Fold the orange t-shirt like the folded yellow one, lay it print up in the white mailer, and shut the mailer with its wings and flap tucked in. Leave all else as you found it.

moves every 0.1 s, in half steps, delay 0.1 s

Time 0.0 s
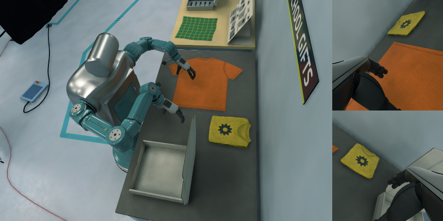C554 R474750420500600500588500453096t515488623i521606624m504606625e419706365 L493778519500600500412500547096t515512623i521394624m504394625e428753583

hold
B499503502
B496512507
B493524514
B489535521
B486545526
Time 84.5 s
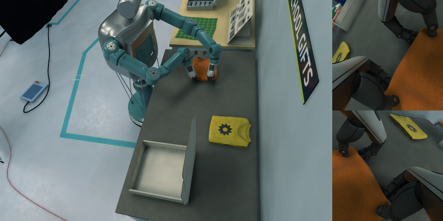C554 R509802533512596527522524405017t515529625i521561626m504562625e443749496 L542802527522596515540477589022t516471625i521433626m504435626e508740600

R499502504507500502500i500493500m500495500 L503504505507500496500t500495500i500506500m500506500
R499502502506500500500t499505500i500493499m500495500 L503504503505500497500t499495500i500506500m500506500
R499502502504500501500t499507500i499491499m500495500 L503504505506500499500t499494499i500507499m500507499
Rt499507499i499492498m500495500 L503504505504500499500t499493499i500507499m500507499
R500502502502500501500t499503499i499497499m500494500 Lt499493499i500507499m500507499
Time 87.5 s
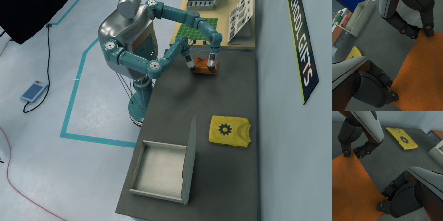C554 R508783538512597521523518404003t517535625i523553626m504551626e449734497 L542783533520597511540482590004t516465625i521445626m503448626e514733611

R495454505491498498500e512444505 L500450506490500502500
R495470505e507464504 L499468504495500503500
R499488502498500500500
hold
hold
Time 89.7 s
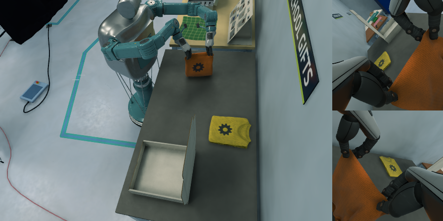C554 R500750533512599500546495411002t517535625i523554626m504551626e445692494 L536750537510599494514505599004t515465625i521445626m503448627e518725628

R488484476494480500500e477484473 L483480508493480504500
R486486477492480500500e476488471 L483484508493478504500
R488488478492482500500 L483488506493478504500
R489490480494482500500 L483490506495478503500
R486492479495480497500 L479490505494478501500
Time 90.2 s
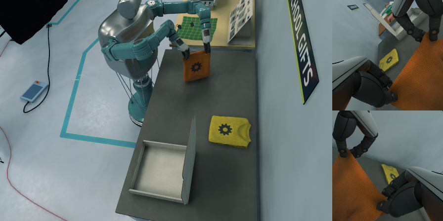C554 R497745527513599496561489421002t518536625i523554626m504551626e439687487 L531746539508599489495511599004t514465625i521445626m503448627e518724634

R486492477495480497500 L477490506494478501500m501509495
R485492475495480497500 L474490504494478500500
R486494477495482497500 L474492504494478500500
R486494477495482497500 L474492502494478501500
R488496476493480498500 L474494502494478501500
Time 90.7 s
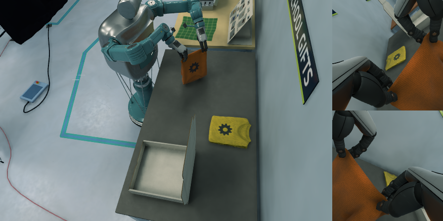C554 R494743522516598494573484434002t518536625i523554626m504551626e432687479 L525743539510598486475516595004t514465625i521445626m503447626e518724638

R490496478493480498500e469512465 L474496504494478500500e500494502
R491498480495480497500 L476496504494478500500
R493500481495480497500 L479496505494476501500
R495500481496480499500 L481498505496476501500
R500500482498480499500 L483500504496478499500
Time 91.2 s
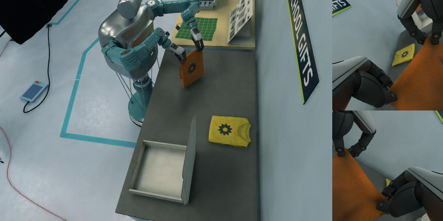C554 R491742516520598492584479449002t518536625i523554626m504551626e423689470 L518742540512598483456521587004t514465625i521445626m503447626e518724637

R504500483497480497500 L483500504496480499500
R504500483497480497500 L483500506496478501500
R506500484495480497500 L485500506496478501500
R509500485497482497500 L486500503496480499500
R509500487497484497500 L490500502498484499500
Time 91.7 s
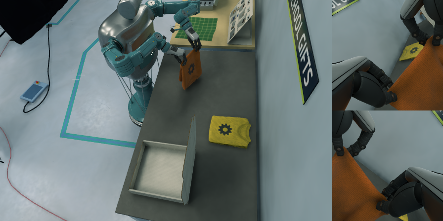C554 R492742512523597493591476467002t518536625i523554626m504551626e416692464 L514742541516597482439524576004t513465625i521445626m503447627e518724634

R508502490498488499500 L494500501498488500500
R506502492498492500500 L497500503498492500500
R505500495500496500500 L499500502500496500500
hold
hold
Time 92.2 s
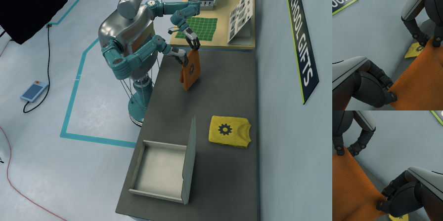C554 R493742511525597494594474476002t518536625i523554626m504551626e413694462 L512742542518597481432526569004t513465625i521445626m503447627e518724630

L500500500500500500500
hold
R501498498 L500498502
R500486498e503518495 L500486502e493504498
R500468500500500498500e502530493 L499468502e486504493
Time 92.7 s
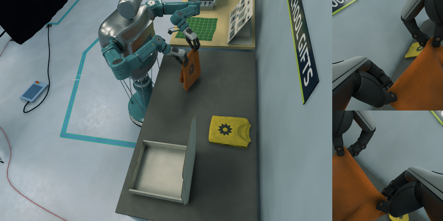C554 R494742511525597494594474477002t518536625i523554626m504551626e413694462 L512742542518597482432526569004t513465625i521445626m503447627e518724630

R500456498e501526496 L498454500500500498500e482496492
R499448496e500516502 L498446500e481486490
R501444496e501508506 L500444502e483480490
R501452498e502500508 L500452502e484478494
R500460500e500496508 L502458500e484478496
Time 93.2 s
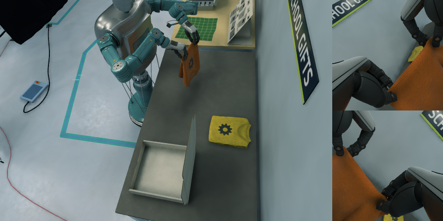C554 R493727511525597494594474477002t518536625i523554626m504551626e413698462 L512727542519596481432526569004t513465625i521445626m503447627e513721627

R500458500e500496510 L502458500e484478496
R501460498e502498510 L500460500e484480496
R501464498e503504512 L502464500500500500500e484484494
R501474498e503512514 L502474500e482490494
R501488498e503524514 L502488501e483504496
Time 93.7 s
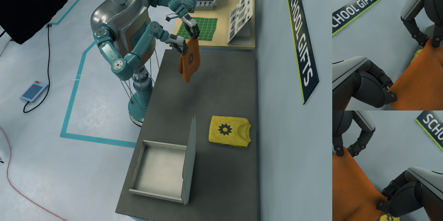C554 R494718511525597494594474477002t518536625i523554626m504551626e413698465 L512718542518597481432526569004t513465625i521445626m503447627e509716626

Re502522510 L502498501500500500500e489510497
L502502500
hold
hold
hold
hold
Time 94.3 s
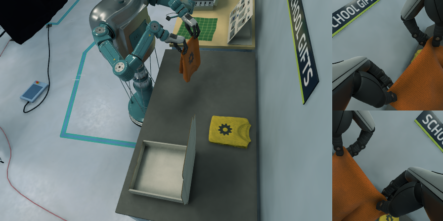C554 R494718510526596494594474476002t518536625i523554626m504551626e414702466 L512718542518597482432526569004t513465625i521445626m503447627e507717625

hold
hold
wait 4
B500497501
B501492502
B501487502
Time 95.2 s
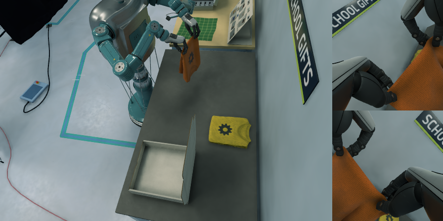C554 R494717510526596494594474477002t518536625i523554626m504551626e413702465 L512718542518597482432526568004t513465625i521445626m503447627e507717625

B502482503
B502476505
B502471506
B503466507
B504461508
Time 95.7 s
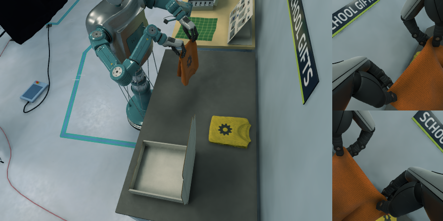C554 R489717500526596494594474478002t518536625i523554626m504551626e410701452 L507718532519597482431526567004t513465625i521445626m503447627e500717614

L500498500 B504456509
B504452510
B505449511
B505445512
B505441512
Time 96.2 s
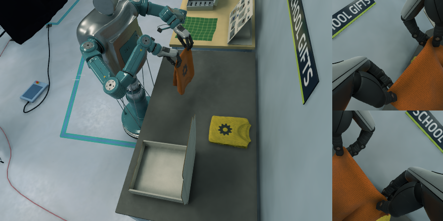C554 R483717482526596495595474481002t519536625i523554626m504551626e405701433 L499717514519597482428526565004t513465625i521445626m503447627e490717598

B506438513
B506436513
B506434514
B507432514
B507430515
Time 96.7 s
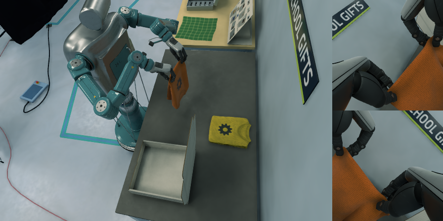C554 R474717455526596496596474486002t519536625i523554626m504551626e398701402 L488718488520597483425526561004t513465625i521445626m503447627e475717570

B507429515
B507428515
B507428515
B506428515
B506429514
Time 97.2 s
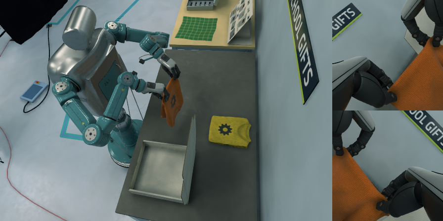C554 R465717423526596498596474492002t519536625i523554626m504551626e393701366 L478717457521597485422526557004t513465625i521445626m503447626e460717539

B507430514
B507431514
B506433514
B506436514
B506439513
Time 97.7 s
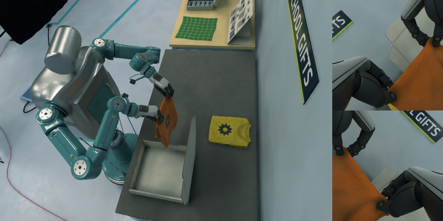C554 R458717391526596500596474497002t519536625i523554626m504551626e389701330 L469718426522597486419526552004t513465625i521445626m503447626e446717506

B505441512
B505444511
B505448511
B505453510
B504457509
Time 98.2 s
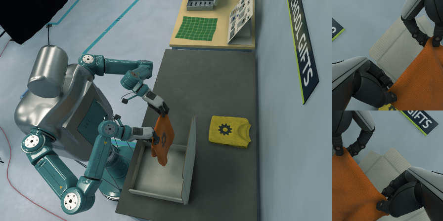C554 R454717365526596501596474502002t519536625i523554626m504551626e388701301 L463717400523597487416526548004t513465625i521445626m503447626e437717479

B503461508
B503466507
B502471506
B502476505
B502482504
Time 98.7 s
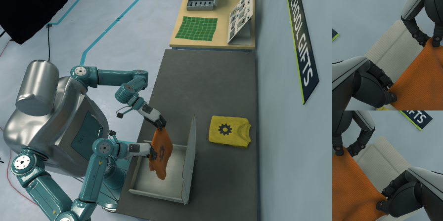C554 R452717348526596502596474505002t519536625i523554626m504551626e388701282 L460717383523597488415526546004t513465625i521445626m503447626e431717462

B501487503
B500492502
hold
hold
hold
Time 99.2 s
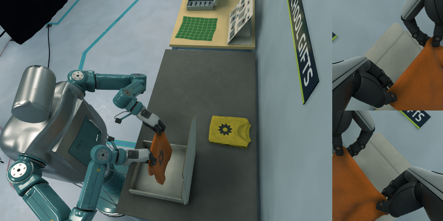C554 R451717343526596502596474506002t519536625i523554626m504551626e388702276 L459717378523597488415526545004t513465625i521445626m503447626e430717457

hold
hold
R500500500 L500500500
hold
hold
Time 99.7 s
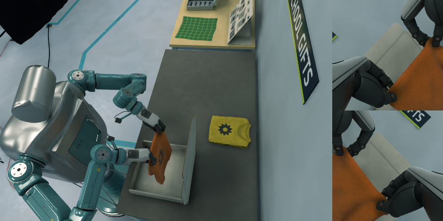C554 R451717343526596502596474506002t519536625i523554626m504551626e388702276 L459717378523597488415526545004t513465625i521445626m503447626e430717457

hold
hold
hold
hold
hold
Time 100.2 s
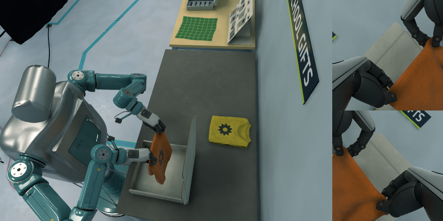C554 R451718343526596502596474506002t519536625i523554626m504551626e388702276 L459718378523597488415526545004t512465625i521445626m503447626e430717457

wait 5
R508502498 L508502498
R516506496500500498500 L516506498500500498500
R523510494501500496500 L524510496499500496500
R529512493500500494500 L530512497497500495500
R531514492500500494500 L532512496497500495500
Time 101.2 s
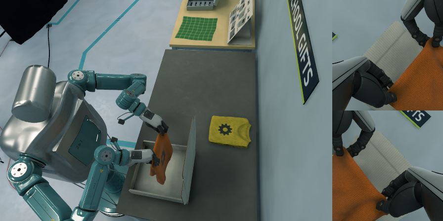C554 R455719342528596502596472505002t519536625i523554626m504551626e388703277 L463719377525596487415528545004t512465625i521446626m503447627e429718457

R532514494500500494500 L532514496497500495500
R532516494500500494500 L532516496497500495500
R529516493500500494500 L530518495497500495500
R529518493500500494500 L530518495497500495500
R529520493500500494500 L528518495496500493500
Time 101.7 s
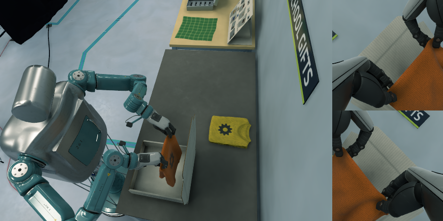C554 R463723341533594502594467505002t519536625i523554626m504551626e388706277 L471723376529595485416532544004t512465625i521445626m503447627e428721458

R527520493500500494500 L528520497498500492500
R527522493500500494500 L528524495499500494500
R525524494500500494500 L526524496497500495500
R523526494499500494500 L524526496497500495500
R521526495499500494500 L522526497497500495500
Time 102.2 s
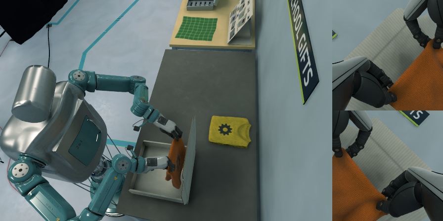C554 R471730339537593502593463505002t519536625i523554626m504551626e388710278 L479729374533593483418538543004t513465625i521445626m503447627e426724458

R521526495500500494500 L522526497
R519528495500500494500 L519528495497502495500
R516532496500500494500e496512501 L516532496
R511534495 L512534499499500496500
R509532496 L510534500
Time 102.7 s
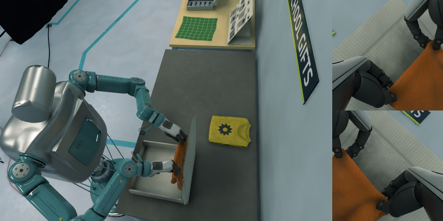C554 R476738338542591502591458505002t519536625i523554627m504551626e387715280 L484737373536591481420541543004t513465625i521445626m503447627e424728459

R507534496 L506534499
R504534499 L504534499
R500534500 L502534501
R498534499 L499534502e490510509
R492532500 L490534502e488512511
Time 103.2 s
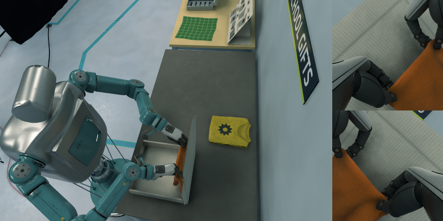C554 R477747338542591502591458505002t519536625i523554627m504551626e386719281 L485747373537591481420542543004t513465625i521445626m503447627e422732459

R484530502 L483528504e487514514
R474524504 L475524506
R470516505 L471516507
R469510508 L469512508
R467508508 L467508510
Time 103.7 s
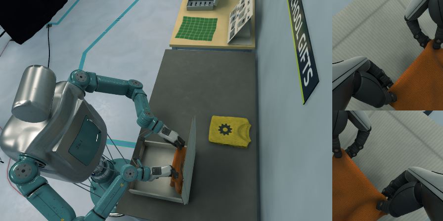C554 R471753339542591502591458505002t519536625i523554627m504551626e382724280 L479753374537591481420542543004t513465625i521445626m503447627e418736461

R467506506 L466508511
R467508506 L467506508
R468506506e489502490 L471506507
R473506507 L475506506
R480506503 L481506505
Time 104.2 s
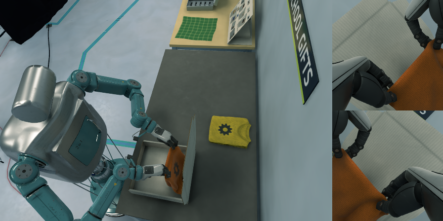C554 R462755341542591502591458505002t519536625i523554627m504551626e379726278 L471755376537591481420542543004t513465625i521445626m503447627e415739465

R486504501 L486504503
hold
hold
hold
R500500500
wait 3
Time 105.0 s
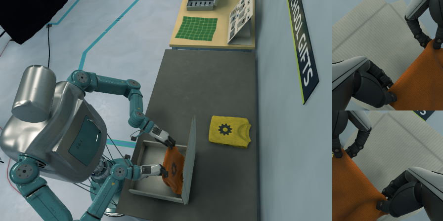C554 R460756342542591502591458505002t519536625i523554627m504551626e377727277 L468756377537591481420542543004t513465625i521445626m503447627e413740466

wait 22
R494500501 L492502502
R486502503 L484504504
R476506504 L477506506
R470510505 L473508507
R470512505 L471512507
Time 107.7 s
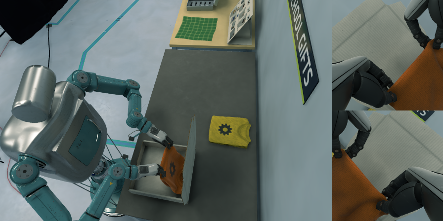C554 R455757343542591502591458505002t519536625i523554627m504551626e375728277 L464757378537591481420542543004t513465625i521445626m503447627e411742468

R471512507 L471514507e485506516
R471516507 L471516509e485506516
R472518505 L471518507e485508514
R472520505 L473518507
R475520506 L475520506500500500500
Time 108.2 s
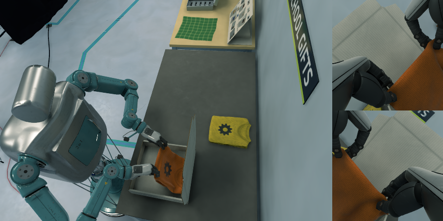C554 R448761344542591502591458505002t519536625i523554627m504551626e372732276 L456761380537591481420542543004t513465625i521445626m503447627e407744471

R475522506 L475520506
R476522504 L475522506
R476522504 L477522506
R478524503500500502500e491506498 L479524505500500502500
R479526505 L479526505
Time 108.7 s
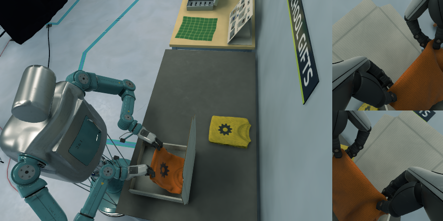C554 R442767346542591502591458505002t519536625i523554627m504551626e368735276 L450767381537591481420542543004t513465625i521445626m503447627e403746473

R479524505 L479526505500500502500
R478526503499500502500 L481526505
R480526503 L481526505500500502500
R483528504499500504500 L483528506501500504500
R483528504 L483526506503500503500
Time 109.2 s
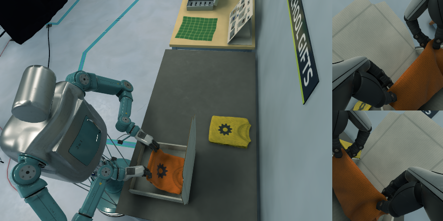C554 R436774347539592502592461505002t519536625i523554627m504551626e365738277 L444774382535592481419540543004t513465625i521445626m503447627e397749475

R484524502500500502500 L484524504
R488522501500500502500 L488522503500500502500
R492518500 L492516502500500502500
R494512501500500502500 L495512503
hold
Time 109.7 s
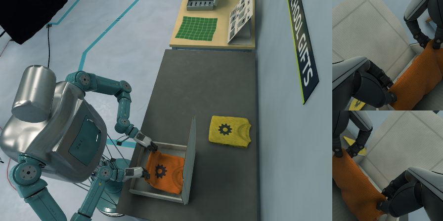C554 R433779348538592502592462505002t519536625i523554626m504551626e363740278 L441779383534593482418538544004t513465625i521445626m503447627e395751475

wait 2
Rt499522492
hold
L500500500
hold
R496500499499500502500 L496502501500500502500e506496500
R490502500499500504500 L490502502501500504500
R484502504500500506500 L483502504503500505500
